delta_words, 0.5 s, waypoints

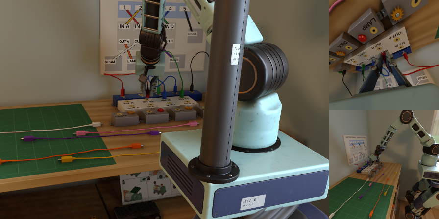R -38 410 1343, -4 80 59, -100 0 -6, 12. Base. Camera 501, 2 34 94, 100 -6 0

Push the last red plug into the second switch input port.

R left 4 down 9 away 50 tipaway 6 ccw 3 tipleft 1 close 6 B500500500
